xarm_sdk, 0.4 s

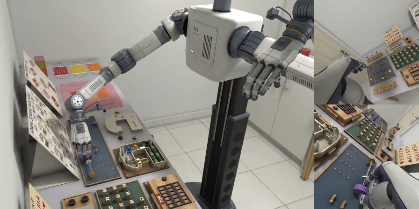R 631 -94 49, 0 0 -100, 15 99 0, 10, tips 15 29 124, 15 65 126, 6 44 74, -10 40 66, -22 40 59. L 320 473 535, 0 0 -100, -100 0 0, 96, tips 15 12 123, 21 -106 124, 4 -106 125, -13 -107 122, -28 -104 102. Base. Camera 939 921 859, -48 -74 -48, -85 53 4
right.set_servo_cartesian([631.5, -94.3, 49.1, -179.8, 0.2, 171.4])
right.set_gripper_position(91)
right.move_thumb(14.6, 29.0, 124.2)
right.move_index(14.9, 64.9, 125.8)
right.move_middle(6.4, 43.8, 74.1)
right.move_ring(-9.7, 40.2, 65.9)
right.move_little(-21.8, 39.6, 59.0)
left.set_servo_cartesian([319.9, 472.8, 534.8, -180.0, 0.0, -89.9])
left.set_gripper_position(850)
left.move_thumb(15.0, 12.0, 123.1)
left.move_index(21.1, -105.7, 124.2)
left.move_middle(4.0, -106.2, 125.3)
left.move_ring(-12.6, -106.9, 121.5)
left.move_little(-28.2, -104.4, 102.2)
base.move(0.0, 0.0, 0.0)

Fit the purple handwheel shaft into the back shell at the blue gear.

right.set_servo_cartesian([631.6, -94.4, 49.2, -179.7, 0.3, 171.4])
right.set_gripper_position(12)
right.move_thumb(14.6, 34.0, 124.3)
right.move_index(16.0, 56.6, 125.0)
right.move_middle(6.2, 43.8, 73.9)
right.move_ring(-9.8, 40.5, 65.8)
right.move_little(-21.6, 39.6, 59.1)
base.move(0.0, 0.1, 0.0)
